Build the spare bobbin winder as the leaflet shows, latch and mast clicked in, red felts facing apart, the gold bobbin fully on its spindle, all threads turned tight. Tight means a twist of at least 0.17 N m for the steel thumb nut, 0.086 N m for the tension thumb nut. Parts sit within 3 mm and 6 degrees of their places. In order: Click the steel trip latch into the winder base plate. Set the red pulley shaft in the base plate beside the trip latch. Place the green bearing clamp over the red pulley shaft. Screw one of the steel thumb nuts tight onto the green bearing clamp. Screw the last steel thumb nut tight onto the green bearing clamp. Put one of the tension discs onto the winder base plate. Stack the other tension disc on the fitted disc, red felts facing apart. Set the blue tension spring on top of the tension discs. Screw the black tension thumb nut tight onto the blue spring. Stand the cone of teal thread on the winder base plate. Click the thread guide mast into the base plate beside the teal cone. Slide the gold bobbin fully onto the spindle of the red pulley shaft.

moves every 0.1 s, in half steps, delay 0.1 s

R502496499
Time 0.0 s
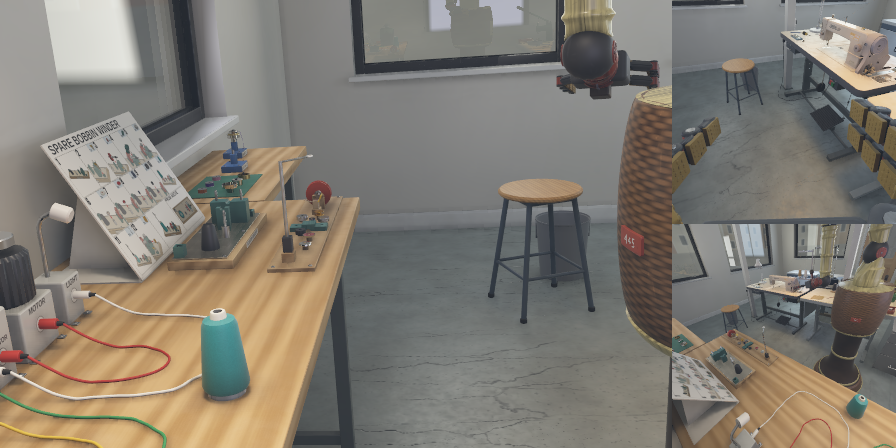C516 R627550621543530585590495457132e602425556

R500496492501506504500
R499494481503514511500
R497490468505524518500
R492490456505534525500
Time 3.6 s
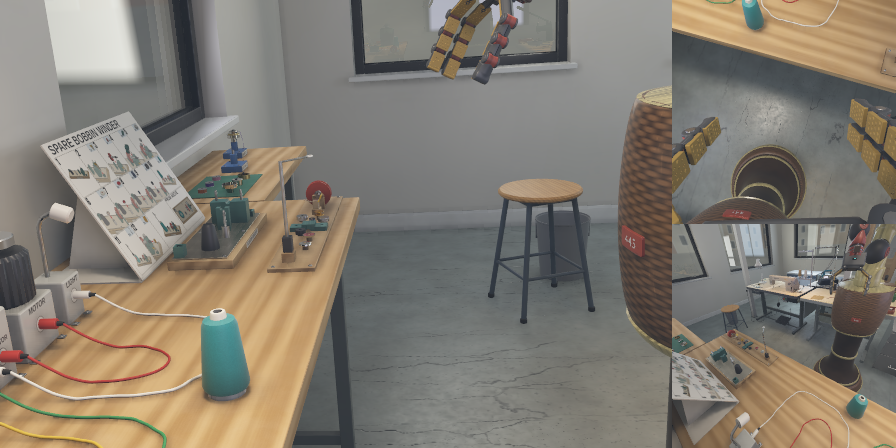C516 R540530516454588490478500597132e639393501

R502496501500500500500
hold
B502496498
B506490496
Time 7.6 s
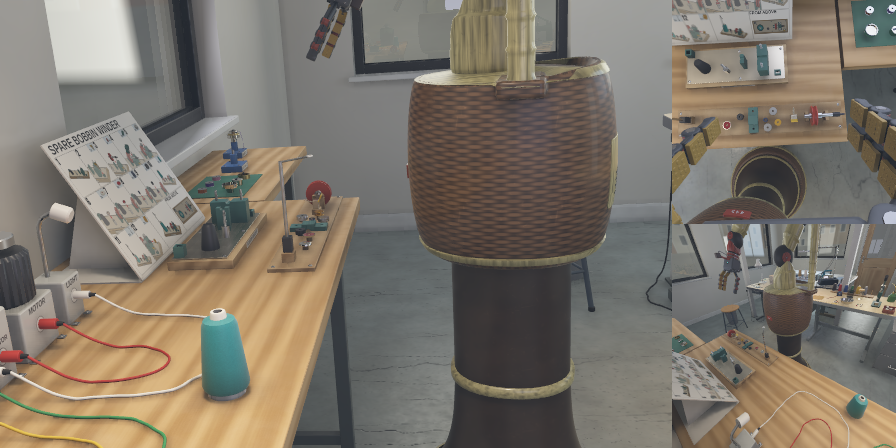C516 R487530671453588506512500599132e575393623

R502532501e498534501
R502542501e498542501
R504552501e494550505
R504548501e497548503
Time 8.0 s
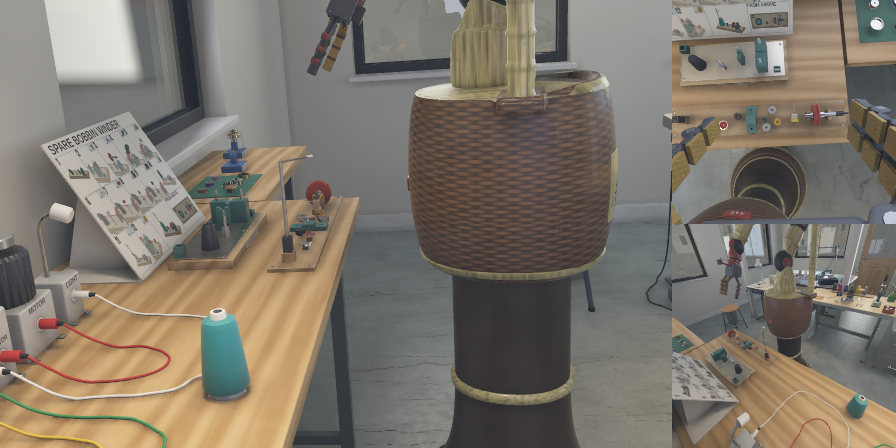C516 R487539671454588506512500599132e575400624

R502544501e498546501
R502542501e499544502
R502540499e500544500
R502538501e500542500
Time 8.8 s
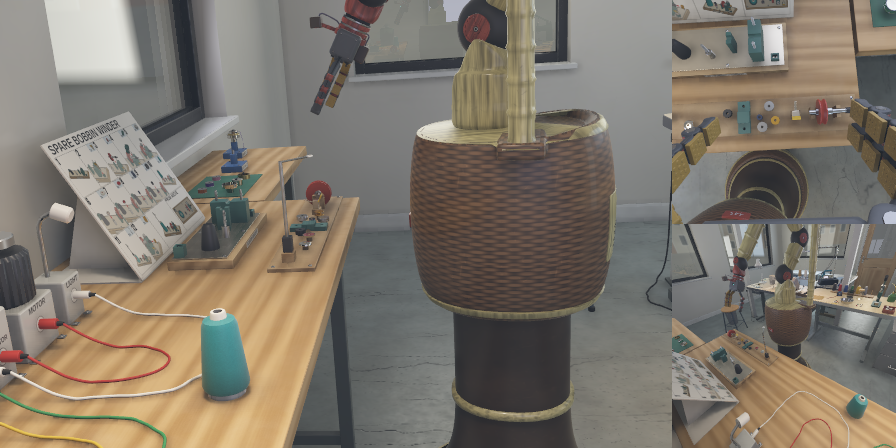C516 R487559671453588506512500599132e574420624

R502520501e506530495
hold
Re500504500
R502498501
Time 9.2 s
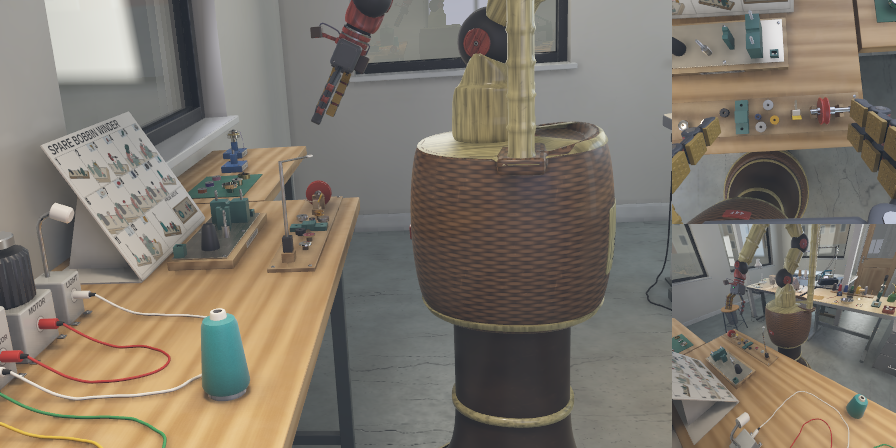C516 R487562671453588506512500599132e575426623

hold
hold
R504478501501500502500
R506460502500500506460
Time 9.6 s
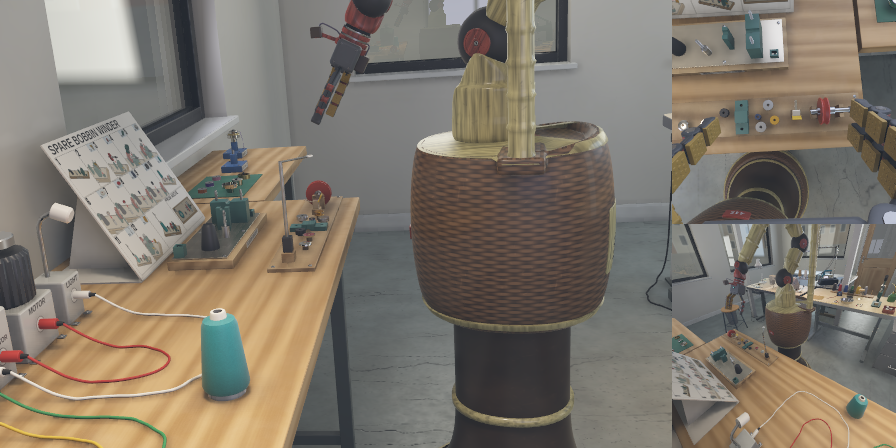C516 R487562671453588506512500599132e575426623

R516468509500498515460
R524496518501498523460
R523540519504500522500
R518578518503500518460
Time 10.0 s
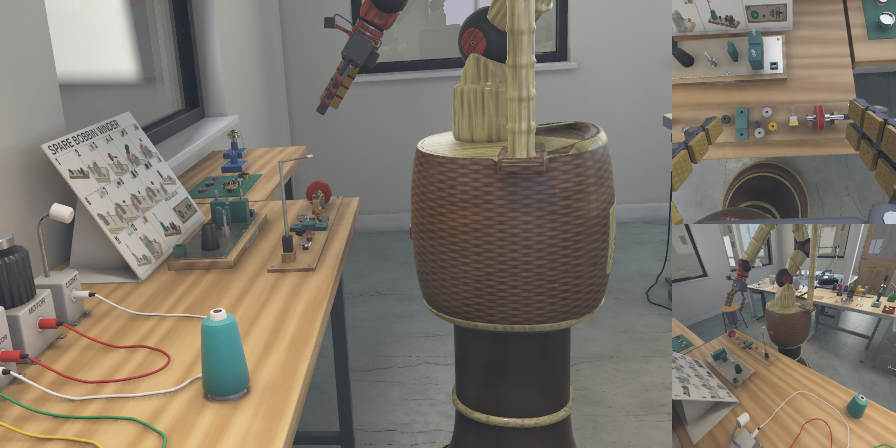C516 R490559674442581506511501599127e583430616

R508600517502500515460
R500602513504500516460
R496600507504500516460
R493596504502502513460e463564547
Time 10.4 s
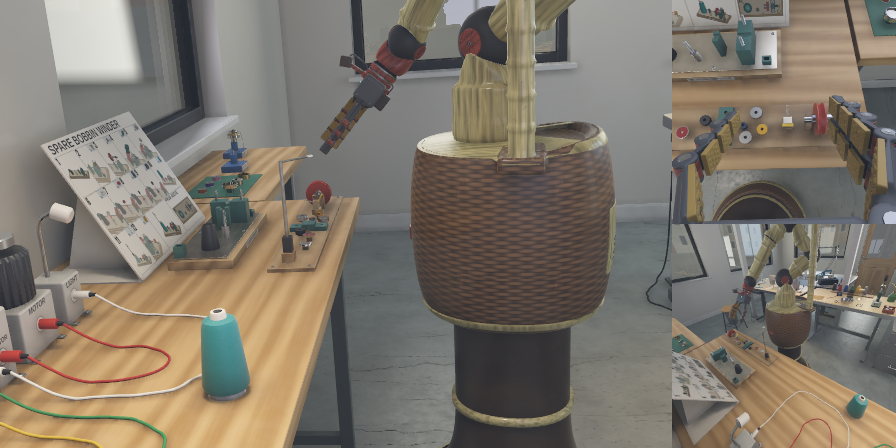C516 R490580677433574506509501600092e579449617

R491582502503502511460
R493568504502502509460
R493552504502502507460
R494540500501500504461
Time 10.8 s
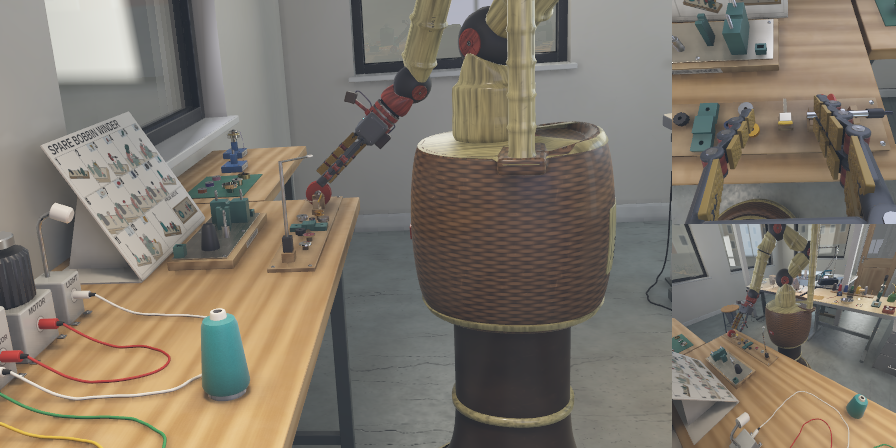C516 R488597677427568507510500600062e569458631

R499522498
R501508498
hold
R502498499
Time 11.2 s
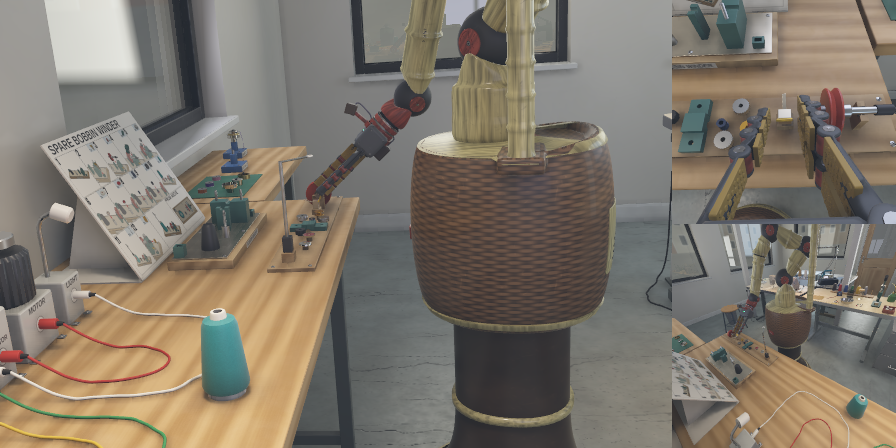C516 R486602678426567507509500600027e563460639

hold
R498510501500502500500
R489524501
R487530500
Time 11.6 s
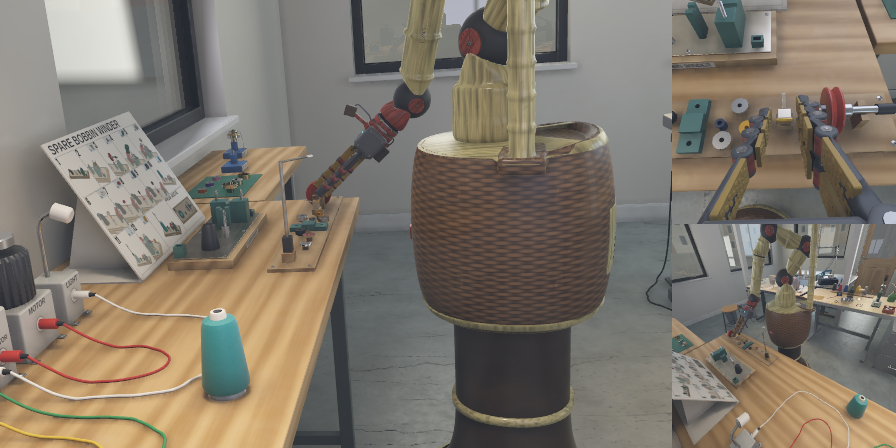C516 R486604678426567508510500599027e562460640

R489524501500500500482
R496514499
hold
hold
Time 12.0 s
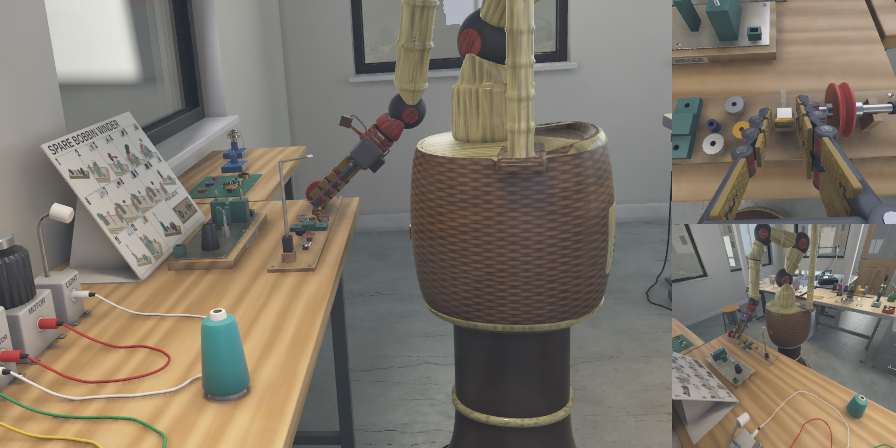C516 R483609678426567507510500599026e556464646

hold
R502498501
hold
hold
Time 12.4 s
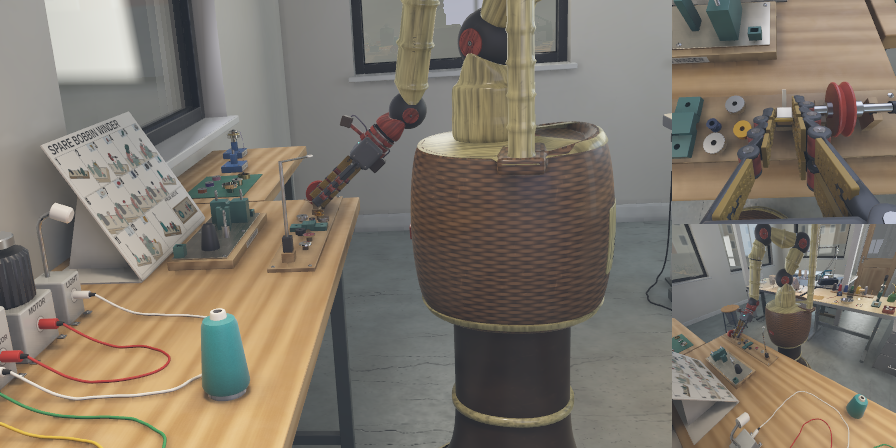C516 R484608678426567507510500599018e556464646

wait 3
R502496501
hold
hold
R502480499
R499464498
R475458494
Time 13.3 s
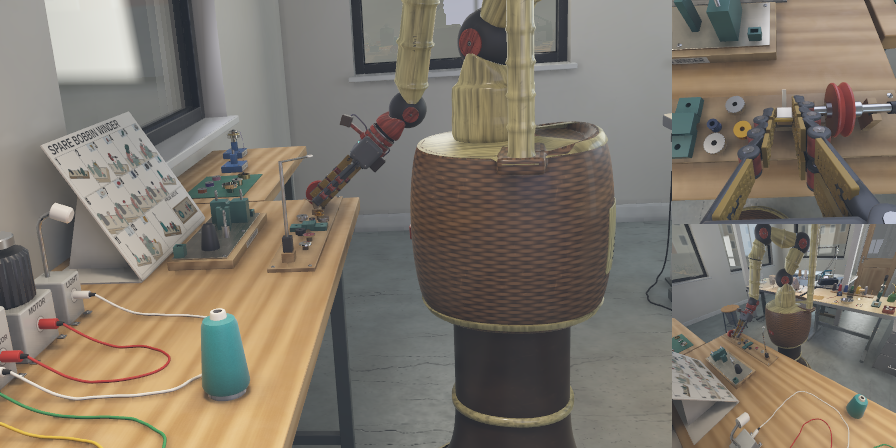C516 R484607678426567508510500599018e557462646

R449464489
R423472485
R409478483502498501500
R405482482
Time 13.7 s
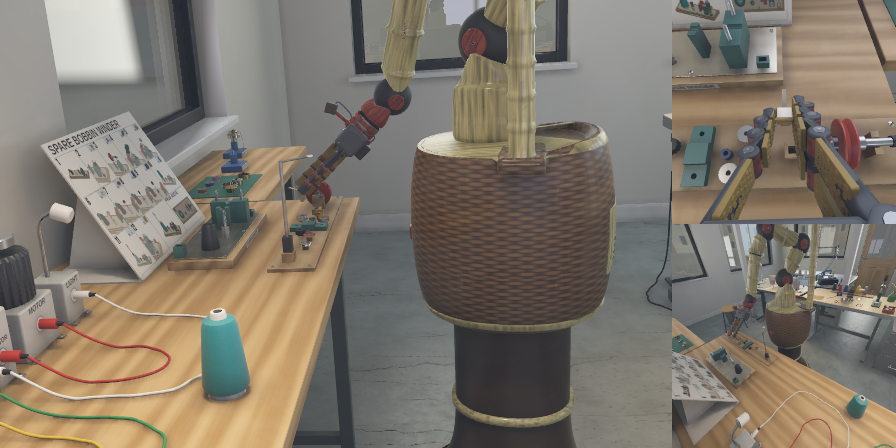C516 R473600676427567508510500599018e555458642

R407484483
R417488484
R433496486499498502500
R459506492
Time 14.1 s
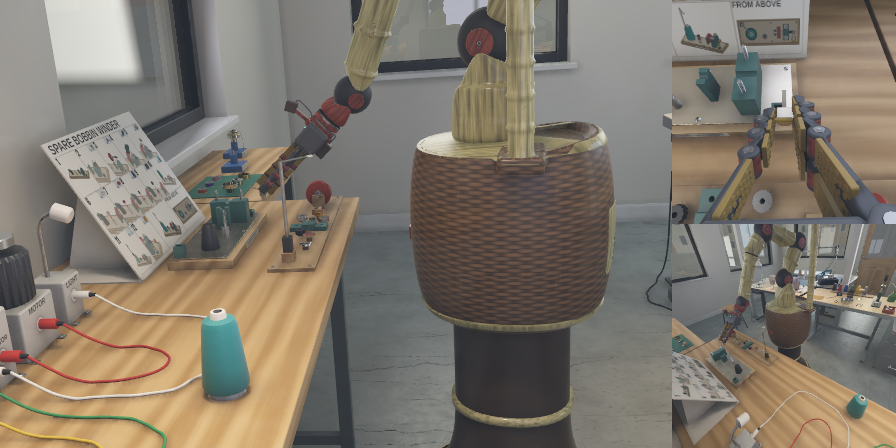C516 R453597672427568508510499600018e548460640

R482514497
R498512501
hold
R504496501
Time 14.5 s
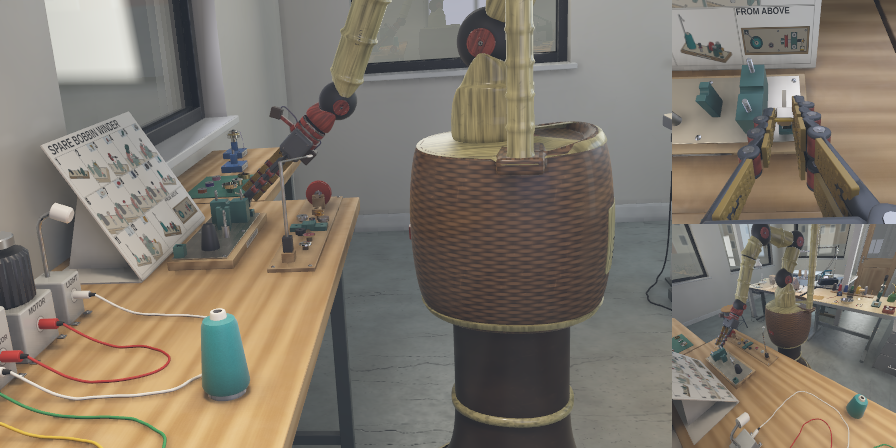C516 R446600670426567507509499600018e544464641

hold
hold
hold
R502500501502500501500
R501504502
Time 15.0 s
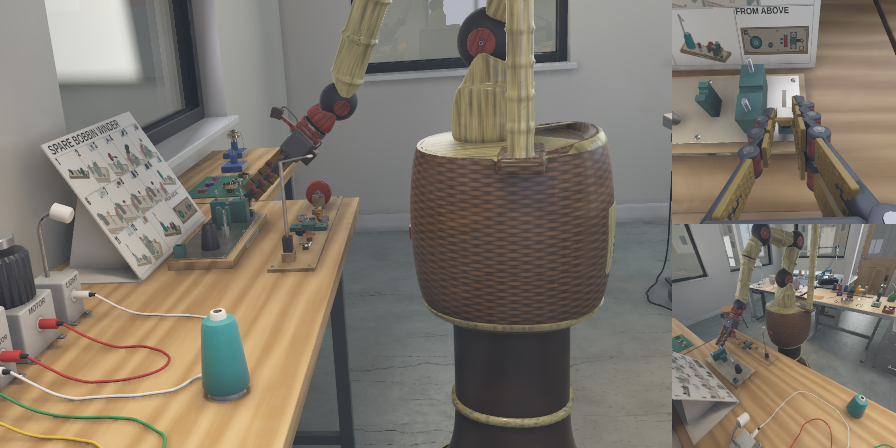C516 R446600671426567507509499600018e544464641

R499506502
R499506502500498500500
R502504501
R504502501
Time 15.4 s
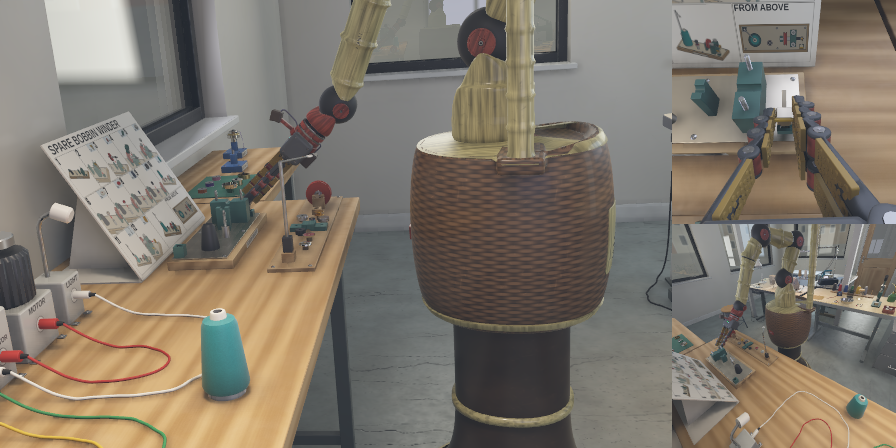C516 R446602671426567507508498600018e543465641

R504502501
R502502501
R500504500
R500508500
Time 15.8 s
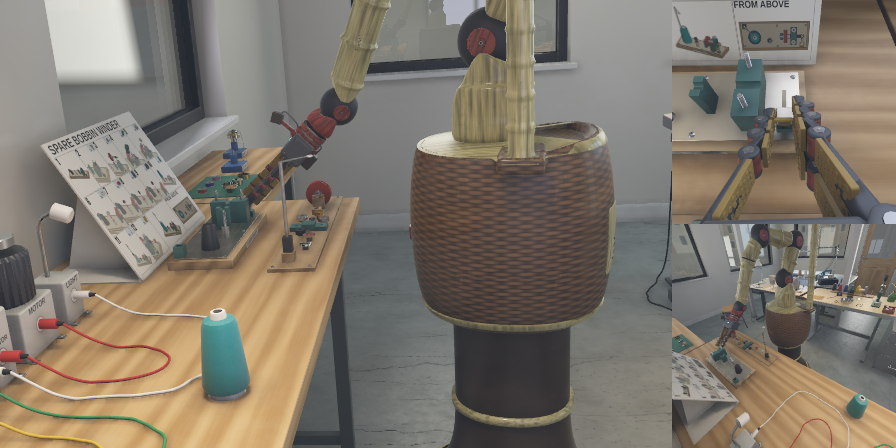C516 R446603671426567507508499600018e543466642

R500510500
R500498500500500500500
hold
hold
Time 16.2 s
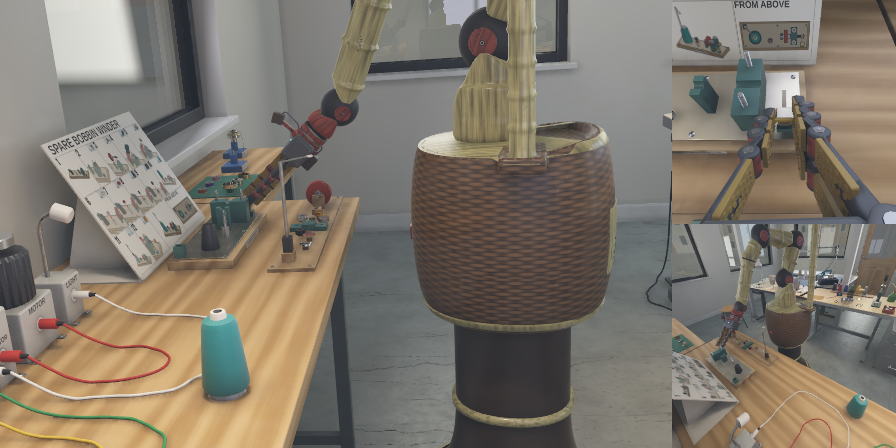C516 R446603671426567507508499600018e543466642

hold
hold
hold
R500494500500500500500
R502494501
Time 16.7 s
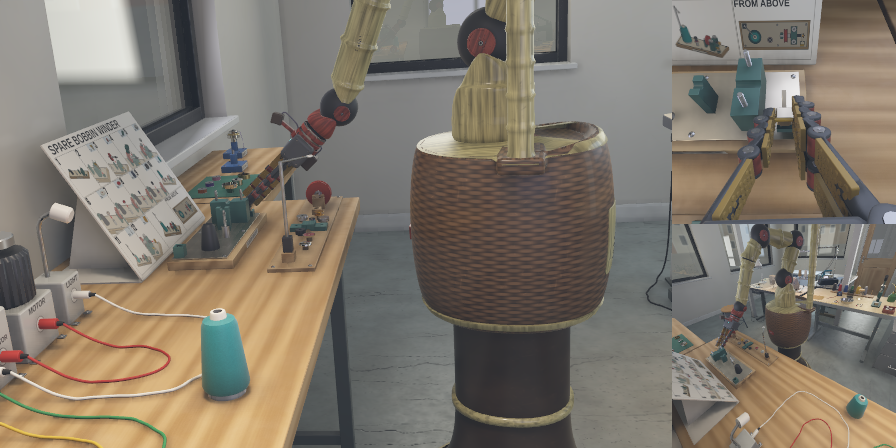C516 R446603671426567507508499600018e543466642

hold
R504502499
R504504499
R502506501
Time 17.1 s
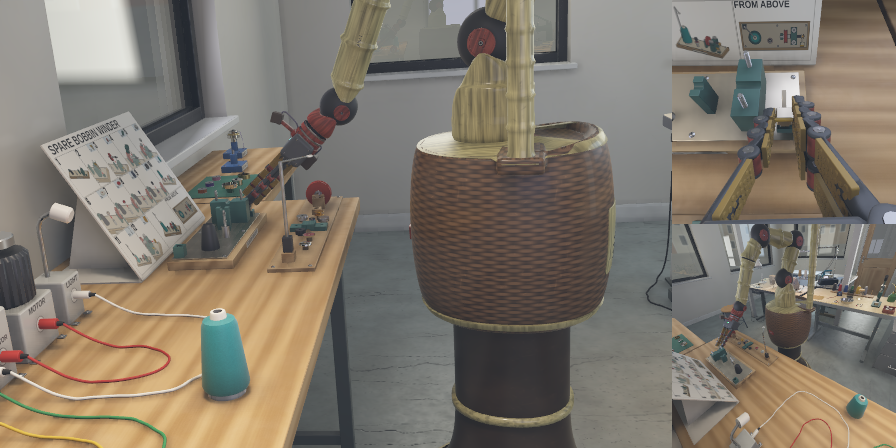C516 R446603671426567507508499600018e543466642

R502504501
R502504501
R502504501
R502504501
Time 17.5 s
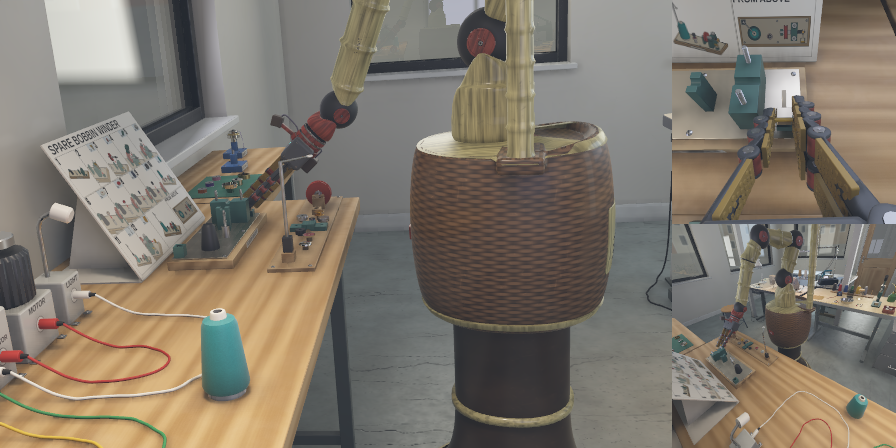C516 R446605671426567507508499600018e542467642

R502504501
R502506501
hold
hold
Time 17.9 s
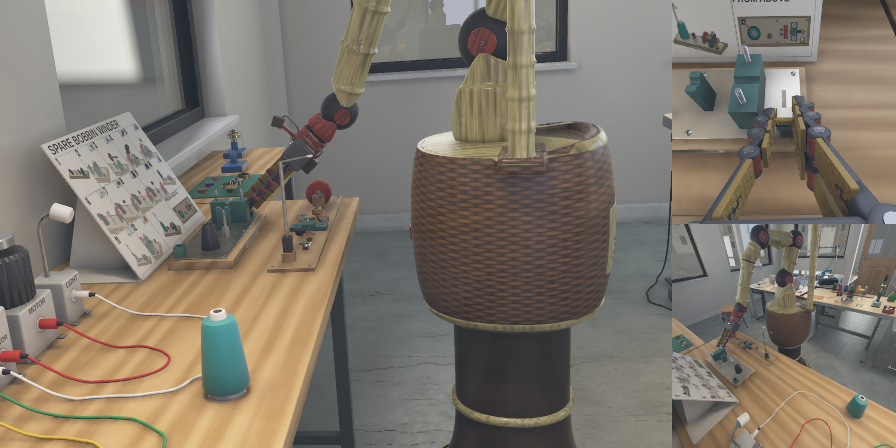C516 R446605671426567507508499600018e542468642

R502508501
R502512501
R502516501
R502522501
R502524501
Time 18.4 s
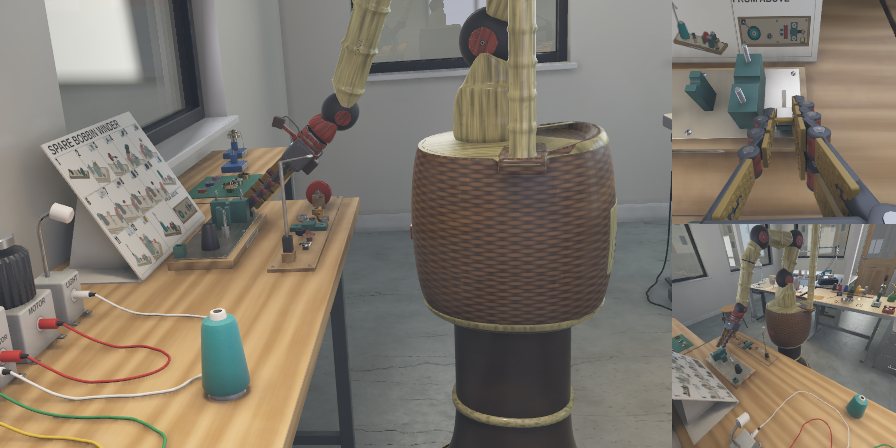C516 R446605671425566507508499600018e541468643

R502528501
R502534501
R500498500499500496500
hold
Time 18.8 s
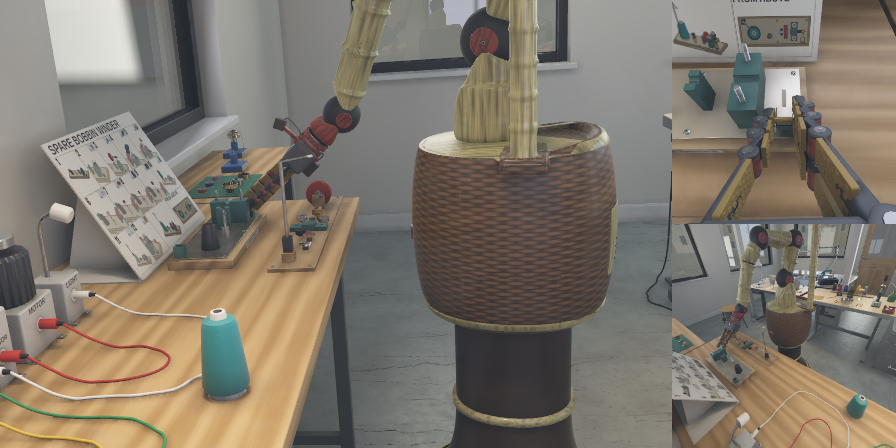C516 R446606671425565507508499600019e540469644

R502494501500500500500
hold
hold
hold
R502494501502500499500
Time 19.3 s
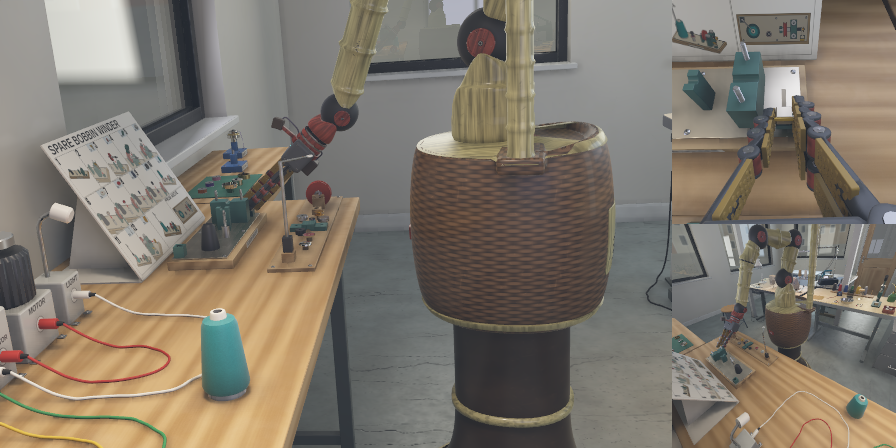C516 R446606671426567506508499600018e540467643

hold
hold
R502496501500500500500
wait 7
R502496501500500500510
R502496501500500500509
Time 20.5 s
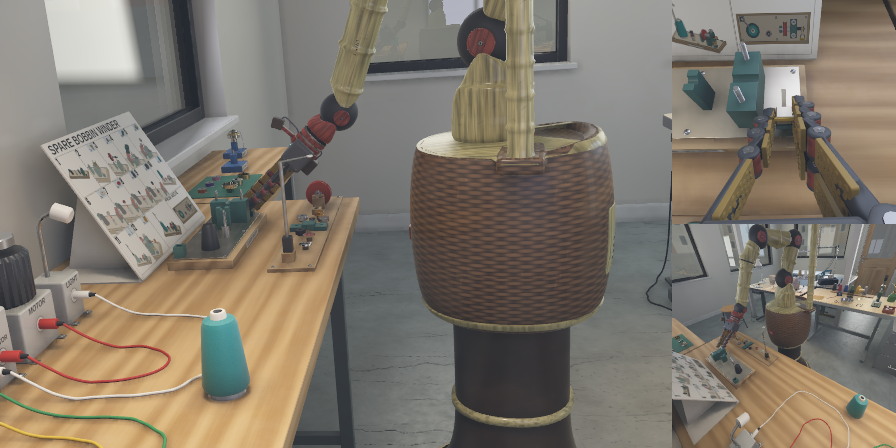C516 R446606671426567507508499600018e540467643

Re493498502
hold
R502498499
R502498499
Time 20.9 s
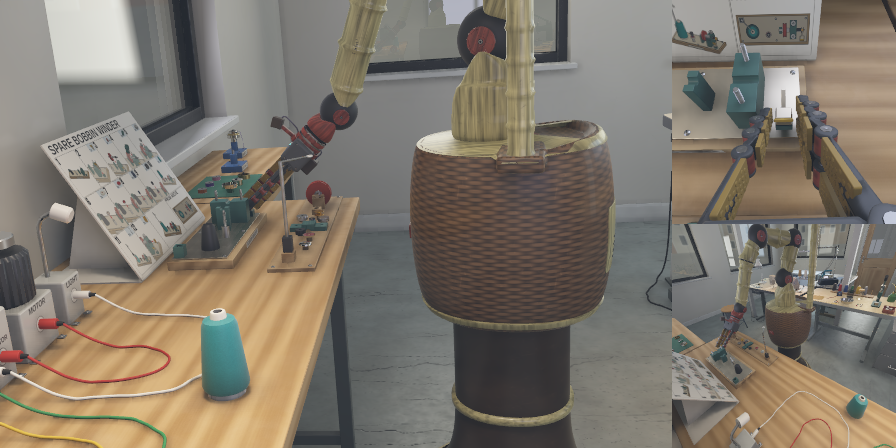C516 R446605671426567507508499600027e540467644

hold
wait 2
R511478499
R526460497501500498500
R552456493500500492500
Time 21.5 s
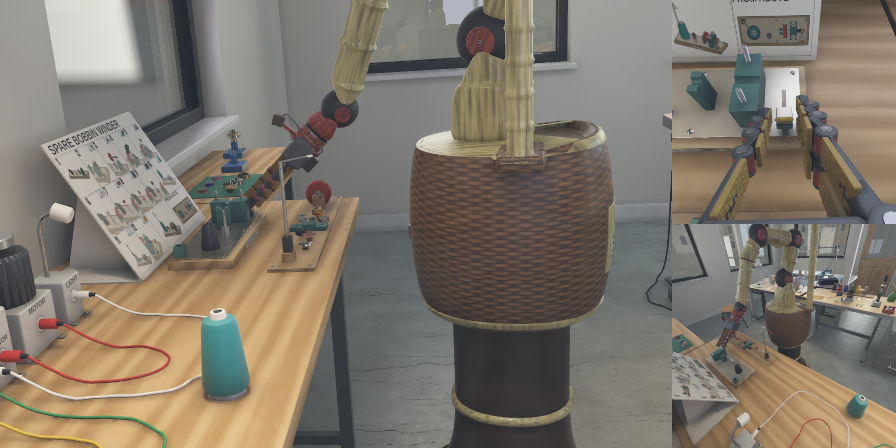C516 R447603671426567507508499600027e541465643

R579466488498500485500
R595474491497500482500
R600482501497500482500
R596484520497502480500
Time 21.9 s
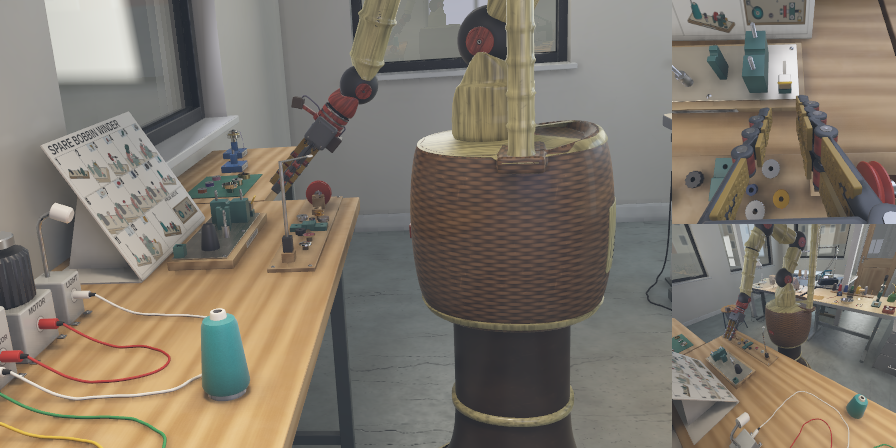C516 R465596669434575506508499600027e550453639

R589486543498502479500
R572486565497500480500
R558488580497500480500
R545492580497500482500
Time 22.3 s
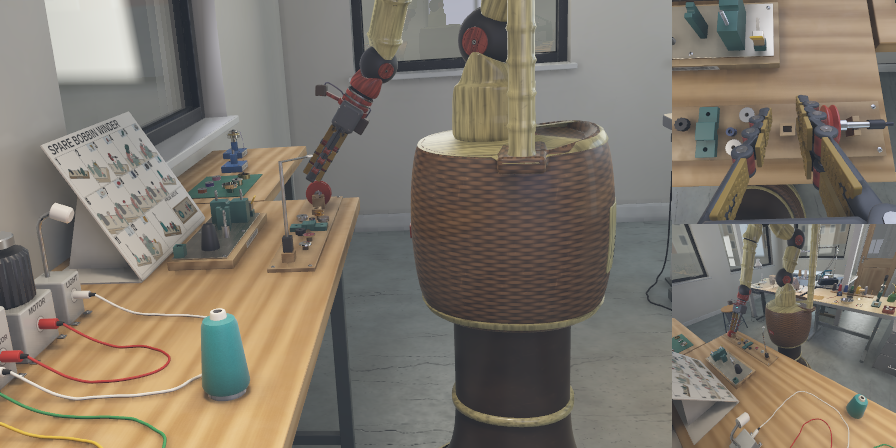C516 R482593679444583506509499600027e553442644

R534498569498502485500
R518510543499502489500
R506516521500500494500
R502512507501500496500
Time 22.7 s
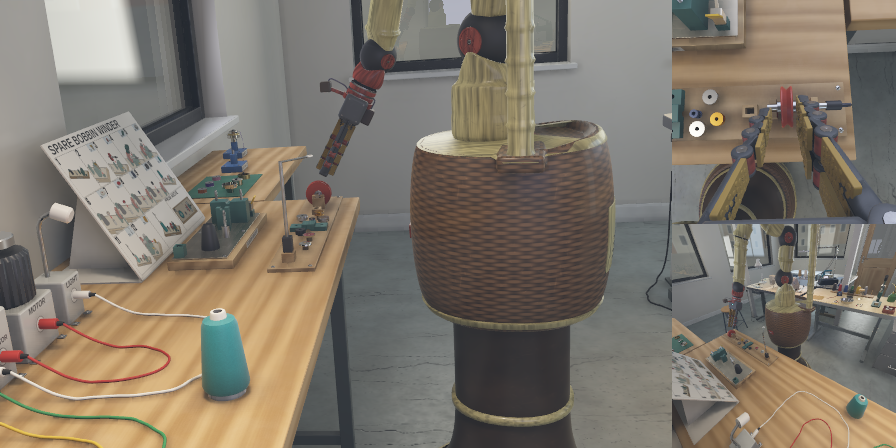C516 R488594692452588504510501600027e548438656

hold
hold
hold
hold
